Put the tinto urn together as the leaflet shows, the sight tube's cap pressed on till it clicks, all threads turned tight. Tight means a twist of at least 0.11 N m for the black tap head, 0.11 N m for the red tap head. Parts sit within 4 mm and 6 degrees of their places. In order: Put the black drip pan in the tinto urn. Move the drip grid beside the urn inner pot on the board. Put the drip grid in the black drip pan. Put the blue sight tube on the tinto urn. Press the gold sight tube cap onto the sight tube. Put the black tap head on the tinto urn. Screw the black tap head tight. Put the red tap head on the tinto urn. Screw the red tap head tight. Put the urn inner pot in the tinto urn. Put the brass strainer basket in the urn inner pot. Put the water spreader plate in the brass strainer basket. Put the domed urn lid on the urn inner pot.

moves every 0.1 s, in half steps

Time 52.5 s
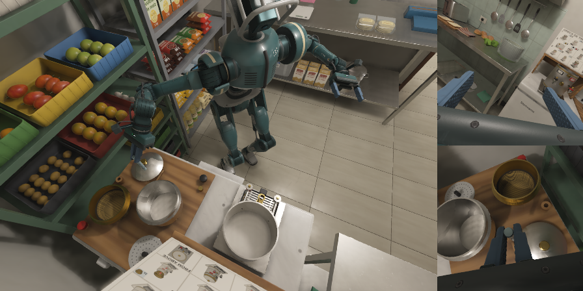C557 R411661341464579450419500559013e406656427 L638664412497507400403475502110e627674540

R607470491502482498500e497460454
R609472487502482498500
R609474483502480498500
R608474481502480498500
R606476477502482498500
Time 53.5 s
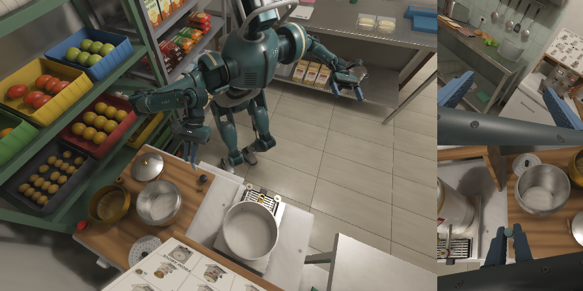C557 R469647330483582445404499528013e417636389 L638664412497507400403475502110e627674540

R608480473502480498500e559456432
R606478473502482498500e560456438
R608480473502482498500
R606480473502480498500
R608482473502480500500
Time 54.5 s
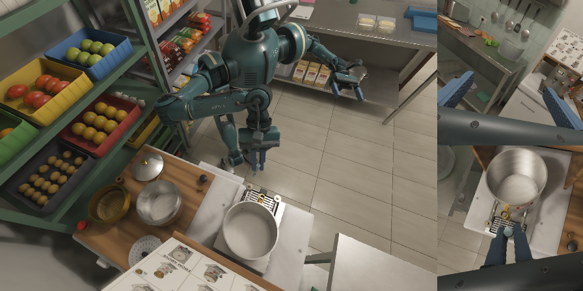C557 R523637316502585447400500496013e454618363 L638664412497507400403475502110e627674540

R524496494500496500500
hold
hold
hold
hold
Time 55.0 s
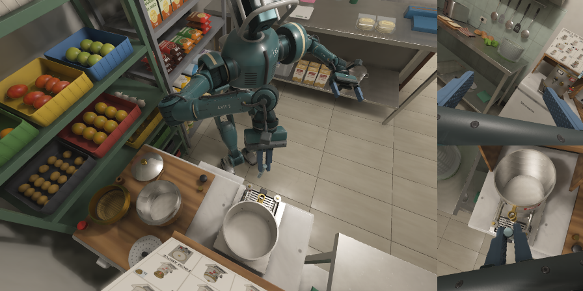C557 R526636316503585447400500494013e456617362 L638664412497507400403475502110e627674540

R499504482496500500500
R501508462490500499500
R503512448486500499500
R503512448484500499500
R503510454486500499500
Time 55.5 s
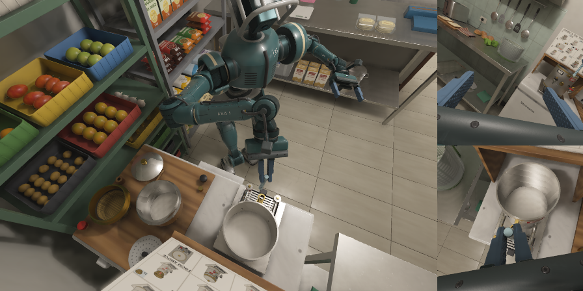C557 R526638306503580439400500494013e457619361 L638664412497507400403475502110e627674540

R502508464490500499500
R501504480
hold
hold
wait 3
R502504502
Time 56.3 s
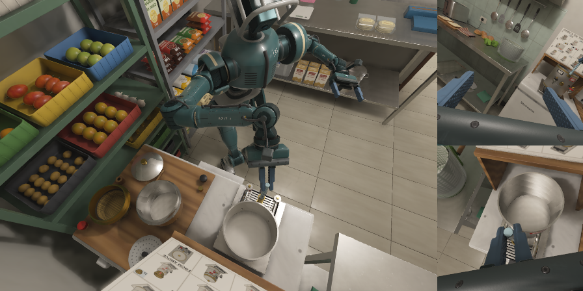C557 R527639301504577436400500494013e457620361 L638664412497507400403475502110e627674540

R502508502
R502510500
R500512500
R500512500
R500512500
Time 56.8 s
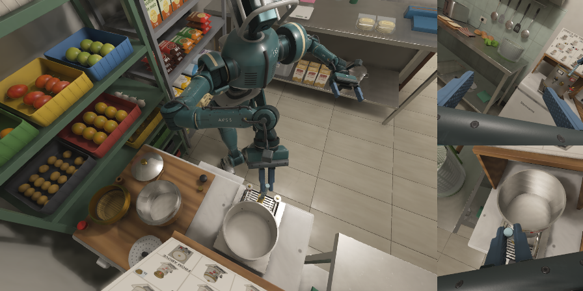C557 R527642302504577436400500494013e457621361 L638664412497507400403475502110e627674540

R500512500
hold
hold
R500500500
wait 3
R500516500
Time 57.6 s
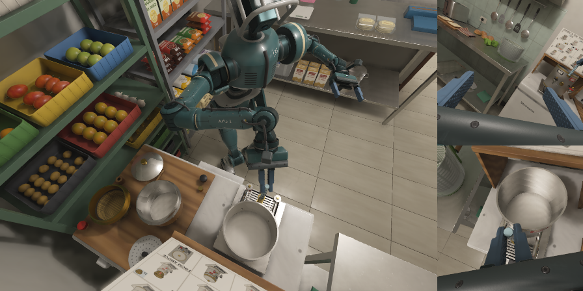C557 R527644302504577436400500494013e457622361 L638664412497507400403475502110e627674540

R500532500
R500542500
R500542500498498498500
R500538500e490512501
R500530500500500500500e494504502
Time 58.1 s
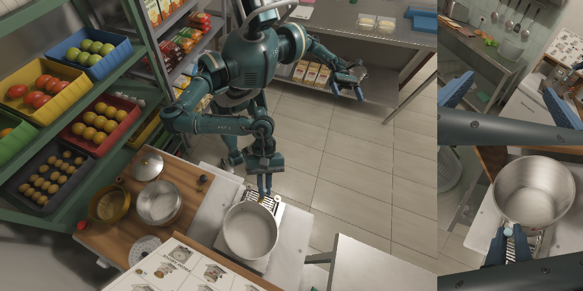C557 R527653302505576435400501493013e454626361 L638664412496507400403475502110e627674540

R500516500
hold
R500500500
hold
R500502500
R500506500
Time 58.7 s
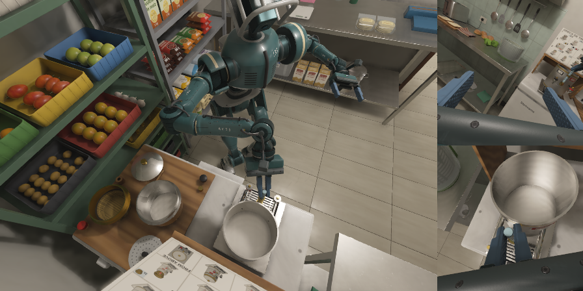C557 R527656302504576436400500494013e454626361 L638664412497507400403475502110e627674540

R500510500
R500512500
R500512502
R500512502
R500512500
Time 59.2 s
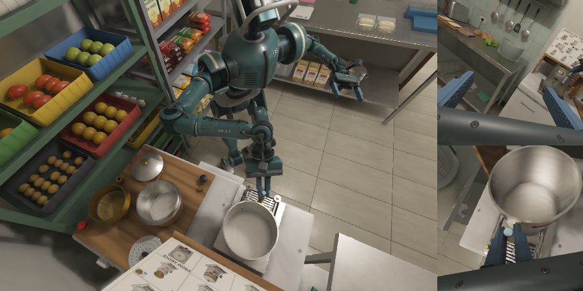C557 R527659302504576436400500494013e454627361 L638664412497507400403475502110e627674540

R500510500
R500510500
R500512500
R500514500
R500500498
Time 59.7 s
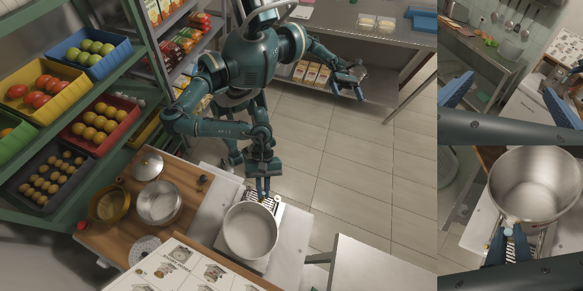C557 R527660302504576435400500494013e454628361 L638664412496507400403475502110e627674540

hold
hold
hold
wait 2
R500500500500500500526
hold
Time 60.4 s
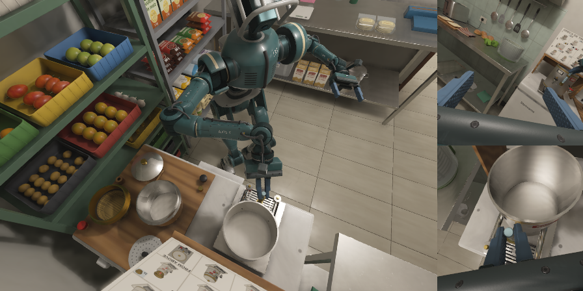C557 R527660301504576436400500494019e454628360 L638664412497507400403475502110e627674540

hold
hold
hold
hold
R500496500
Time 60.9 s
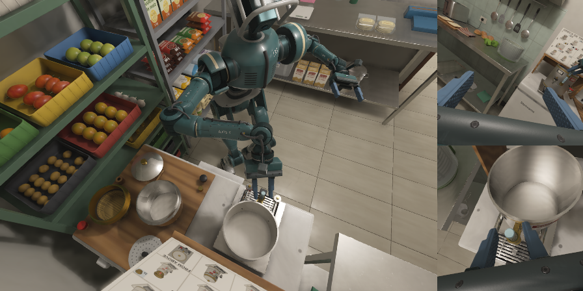C557 R527660301504576436400500494039e454628360 L638664412497507400403475502110e627674540

R500476500
R500458506
R496462530502502500500
R492482556504506500500
R485512575504510500500
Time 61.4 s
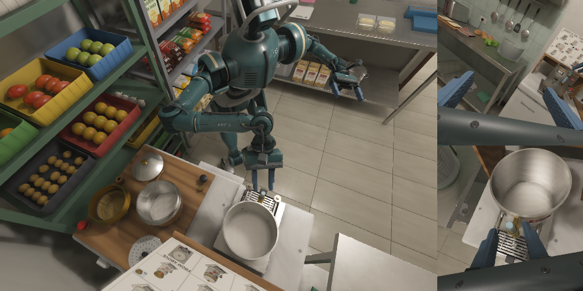C557 R526653308503577437400500496039e453625361 L638664412496507400403475502110e627674540

R474540582506510500506
R455558573508512501500
R436564558508512501500
R423564541508512501500
R416562526506510500500
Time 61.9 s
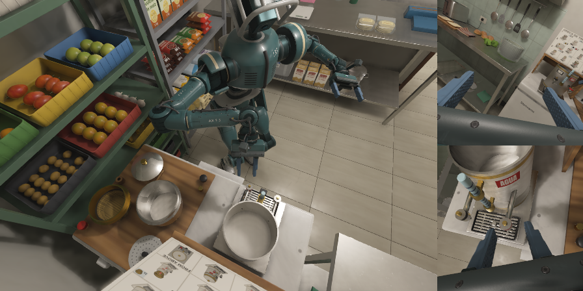C557 R513667325497581441400500506045e441631367 L638664412496507400403475502110e627674540

R413562516506510500500
R411562512506510500500
R411560508506510498500
R411560506506512498500
R411562506506512500500
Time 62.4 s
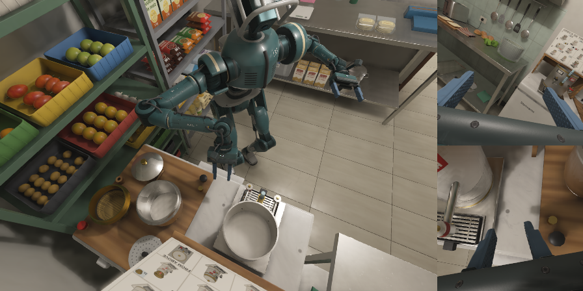C557 R490683328492584446401501515045e423638382 L638664412496507400403475502110e627674540

R414560504506510500500
R418558502506510498500
R426552503506508498500
R442540502504506500500
R462526501502504500500
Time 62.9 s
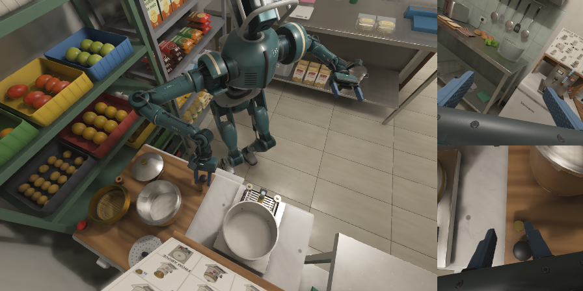C557 R469698328489586451403500523045e413640396 L638664412496507400403475502110e627674540

R482512501
R494502500
hold
hold
R500514494
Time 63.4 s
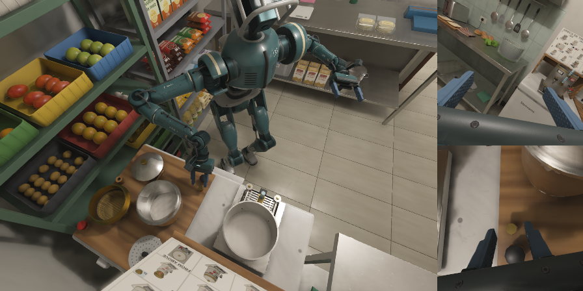C557 R467699328488586451403500524045e412640397 L638664412497507400403475502110e627674540

R501526490
R499536490
R499538492
R498534496
R500526500
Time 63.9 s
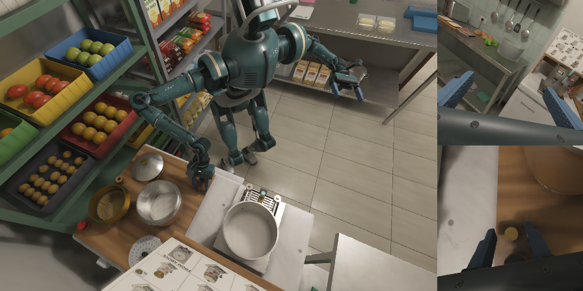C557 R467708326488586451403500524045e414640395 L638664412497507400403475502110e627674540

R500514502
R500504500
hold
R500500500502502500460
R500500500500502500460
R500500500500500500460
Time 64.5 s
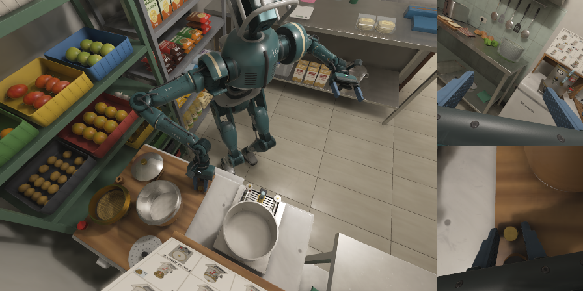C557 R467710326488587452403500525031e414641394 L638664412497507400403475502110e627674540

hold
hold
hold
hold
hold
R502478496
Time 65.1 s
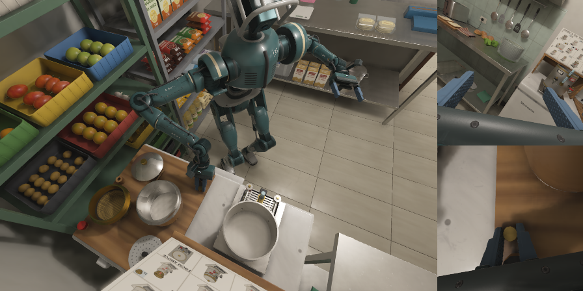C557 R467710326488587452403500524021e414641394 L638664412497507400403475502110e627674540

R507454492500498500500
R525434482500492500500
R544426471500486500500
R562422468500484500500
R570422477500482500500
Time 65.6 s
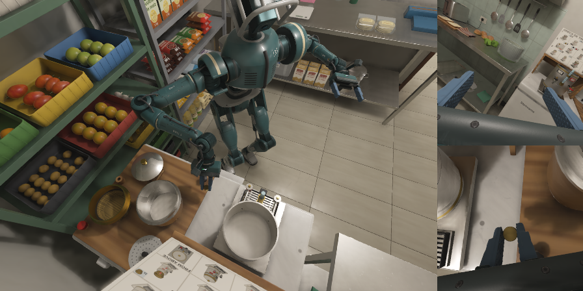C557 R477691321493587451401500515021e417640389 L638664412497507400403475502110e627674540

R573422483500482500500e535482452 Le500500498
R573422485500482500500
R573422485498482500500
R575426489500482500500
R575426487500482500500
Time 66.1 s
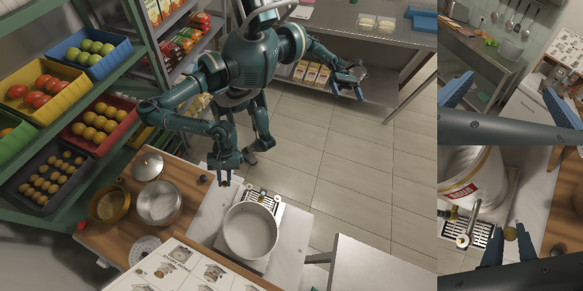C557 R497670317501587450400500498021e427635377 L638664412497507400403475502110e627674540

R577426483500482500500
R579428481500482500500
R582434479500482500500
R582440475500482500500e567464464
R578450473500484498500e564466470
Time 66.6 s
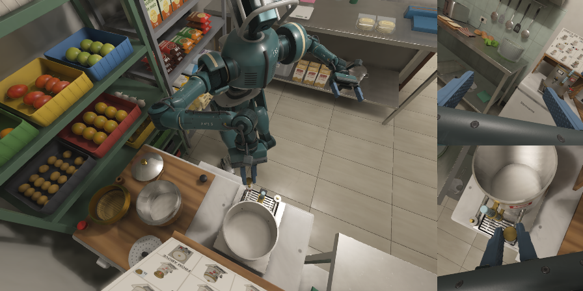C557 R518652312509587452402500482021e444626366 L638664412497507400403475502110e627674540

R562466476498488498500
R541480483498490500500
R521492489
hold
hold
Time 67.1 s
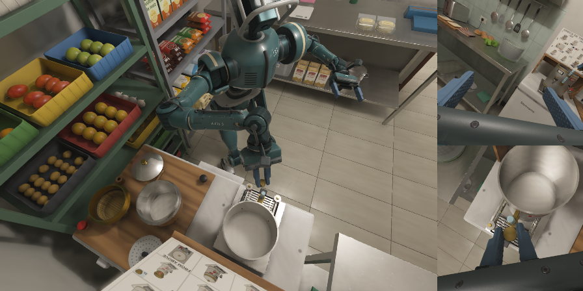C557 R526648309512587451403500476021e453623362 L638664412497507400403475502110e627674540

R498500500
hold
hold
R501504486
R504510472
R506514468
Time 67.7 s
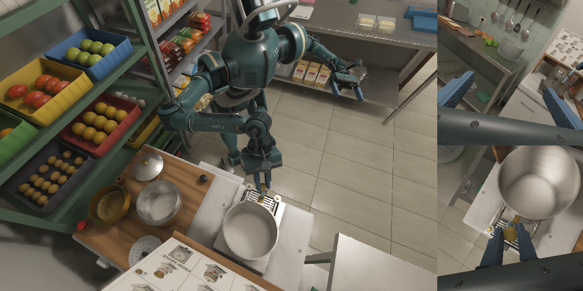C557 R526650305512587452403500476021e454623361 L638664412497507400403475502110e627674540

R506510474
R503504484
hold
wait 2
R500502502
R500508502
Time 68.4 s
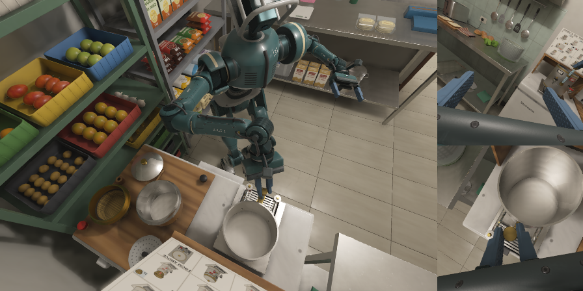C557 R527651302512587451403500476021e455624361 L638664412497507400403475502110e627674540

R500512500
R500512500502500500500
R500512500
R500510500
R500512500
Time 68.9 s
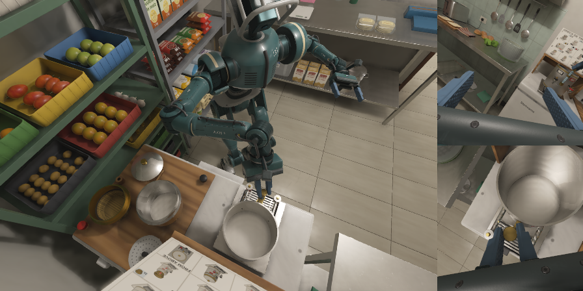C557 R527654302512587452403500476021e455625361 L638664412497507400403475502110e627674540

R500512500
R500500500
hold
hold
hold
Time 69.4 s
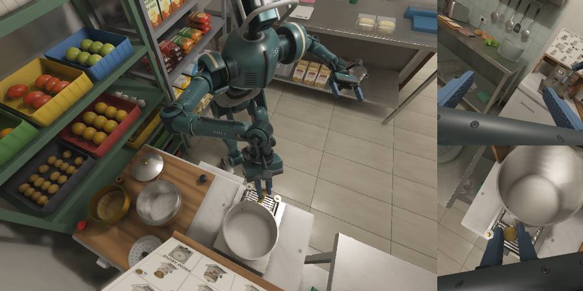C557 R527654302512587452403500476021e455625360 L638664412497507400403475502110e627674540

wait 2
R500506498
R500512498
R500520498500500500500
R498524498500500500500
R498526498
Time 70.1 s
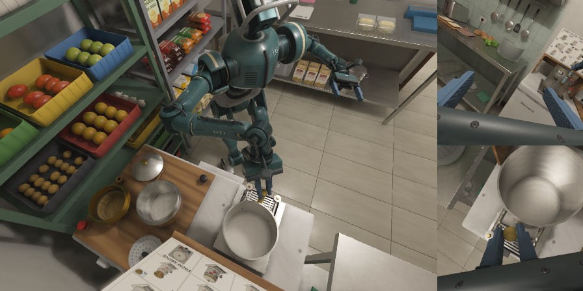C557 R527654302513586450403500476021e455626361 L638664412496507400403475502110e627674540

hold
hold
R498512500506500502523
R498504500
R500494498
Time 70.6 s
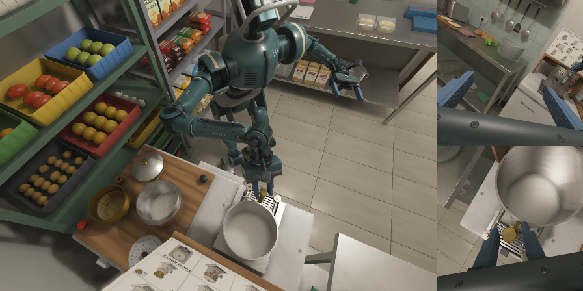C557 R527655302512587452403500476039e455626360 L638664412497507400403475502110e627674540

R502488504
R499476508502500500500
R497468516504502500500
R491496543508502503500
R481536573514502505512
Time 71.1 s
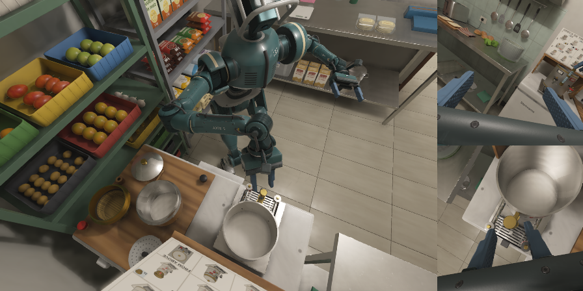C557 R526652309510589456403500477045e454624361 L638664412496507400403475502110e627674540

R466562584518502505500
R457566579520502503500e449520521
R441570568522504503500e444520526
R430568559522504505500
R419566549520502505500
